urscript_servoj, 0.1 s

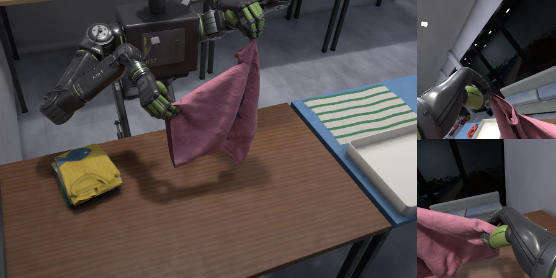R joints 69 40 -43 131 40 -88 105, 492 -81 329, 42 65 -63, 90 -41 17, 1, tips 16 41 122, 21 58 125, 4 57 124, -13 54 121, -27 56 109. L joints 134 28 -86 105 47 -108 80, 498 140 547, 66 30 -68, -63 -27 -73, 0, tips 15 -43 122, 21 -57 125, 4 -55 124, -12 -52 121, -28 -54 110. Torso joints 334. Base. Camera 1448 -394 1138, -67 30 -68, 36 93 6
servoj([1.1966, 0.6910, -0.7549, 2.2798, 0.6899, -1.5394, 1.8386]) # right
rq_move(252) # right
set_thumb([0.016, 0.041, 0.122]) # right
set_index([0.021, 0.058, 0.125]) # right
set_middle([0.004, 0.057, 0.124]) # right
set_ring([-0.013, 0.054, 0.121]) # right
set_little([-0.027, 0.056, 0.109]) # right
servoj([2.3369, 0.4829, -1.5052, 1.8338, 0.8283, -1.8862, 1.3893]) # left
rq_move(255) # left
set_thumb([0.015, -0.043, 0.122]) # left
set_index([0.021, -0.057, 0.125]) # left
set_middle([0.004, -0.055, 0.124]) # left
set_ring([-0.012, -0.052, 0.121]) # left
set_little([-0.028, -0.054, 0.110]) # left
set_torso([0.334])
set_base([0.000, 0.000, 0.0000])

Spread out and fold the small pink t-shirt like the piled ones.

servoj([1.1987, 0.7286, -0.7454, 2.2876, 0.7312, -1.4776, 1.7493]) # right
rq_move(254) # right
set_thumb([0.016, 0.046, 0.121]) # right
set_index([0.021, 0.054, 0.124]) # right
set_middle([0.004, 0.056, 0.124]) # right
set_ring([-0.013, 0.054, 0.122]) # right
set_little([-0.027, 0.057, 0.109]) # right
servoj([2.3658, 0.5013, -1.5235, 1.8534, 0.8671, -1.8684, 1.4008]) # left
set_thumb([0.016, -0.047, 0.120]) # left
set_index([0.021, -0.052, 0.123]) # left
set_middle([0.004, -0.054, 0.124]) # left
set_ring([-0.012, -0.053, 0.121]) # left
set_base([0.000, 0.000, 0.0005])
